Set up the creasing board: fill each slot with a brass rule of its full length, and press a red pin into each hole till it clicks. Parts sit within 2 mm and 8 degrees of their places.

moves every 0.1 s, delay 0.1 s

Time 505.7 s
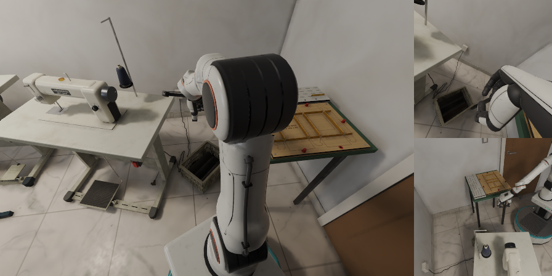C548 R486647419501600499512500599006t525547655i525587657m509562605r486557594l469556585e513534297 E470548

hold
R502499500
hold
hold
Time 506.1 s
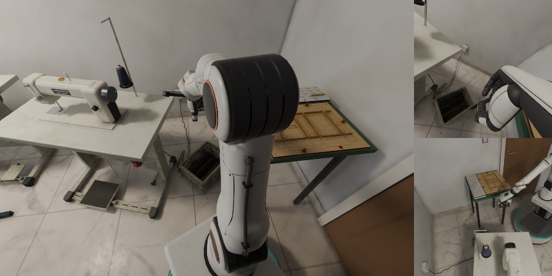C548 R487646419500600500512500599006t525547655i525587657m509562605r486557594l469556585e513533297 E470548

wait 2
R500500499 B500500499
R499500498 B501501497
R498499498500499500500 B501502496
R496499498 B501502495
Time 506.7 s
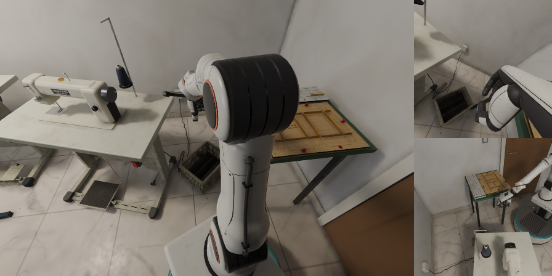C548 R487647419500600500513500599006t525547655i525587657m509562605r486557594l469556585e513533297 E470548

R496499497500499500500 B502502494
R496499497500498500500 B502503493
R495499497500498500500 B502503491
R494500495500498500500 B503504490
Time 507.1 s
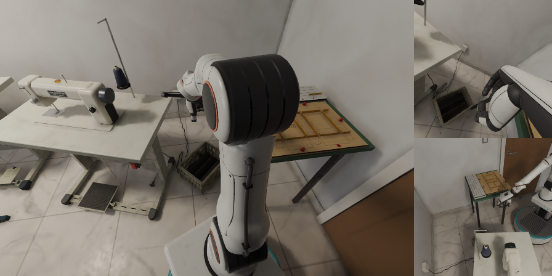C548 R485647417501600500511500599006t525547655i525587657m509562605r486557594l469556585e512534295 E470548

R493500495500498501500 B503504489
R492499495500497501500 B503505488
R492499495500497500500 B503505487
R491499494500497500500 B504505486
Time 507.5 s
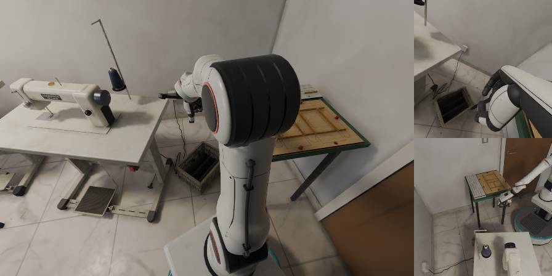C548 R481646416500600500507500600006t525547655i525587657m509562605r486557594l469556585e511533295 E470548

R491499494500497500500 B504505485
R490499493500497500500 B505506484
R489500492500496500500 B505507483
R488500492500496501500 B505507481
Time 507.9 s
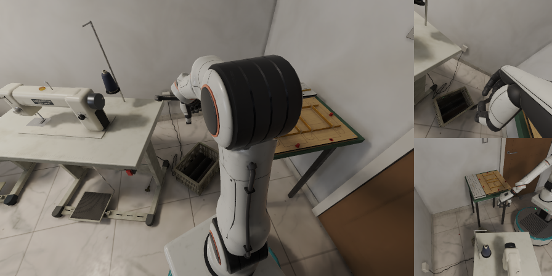C548 R477647413501600500503500600006t525547655i525587657m509562605r486557594l469556585e510534293 E470548

R489499492500496501500 B505507481
R489499491500496500500 B505508480
R488499491500496500500 B505508480
R488499490500496500500 B506508479
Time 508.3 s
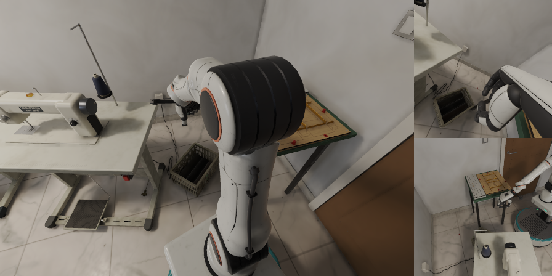C548 R473648409501600500498500600006t525547655i525587657m509562605r486557594l469556585e510534290 E470548

R488500490499496501500 B506508479
R487500489499495501500 B506508478
R487500488500495500500 B506508477
R487499488500495500500 B506509476
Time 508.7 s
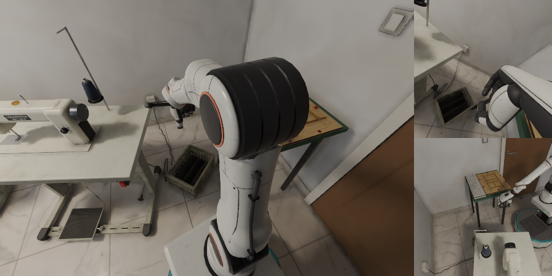C548 R468645403500600500490500599006t525547655i525587657m509562605r486557594l469556585e513531287 E470548

R487499488500495500500 B506509476
R488499488500495501500 B507509476
R488500487500495501500 B507509476
R487500487499495500500 B507509476
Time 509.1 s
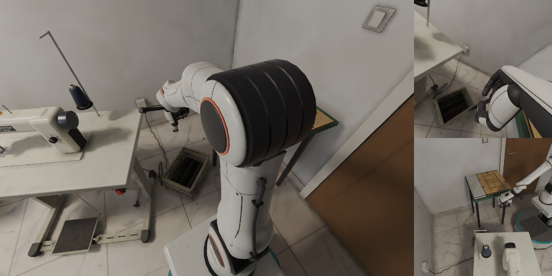C548 R460647401500600501483500598006t525547655i525587657m509562605r486557594l469556585e511533288 E470548

R488499486499495500500 B506509476
R488499486500495500500 B507510475
R488500486500495501500 B507510475
R488500487499495501500 B507509476
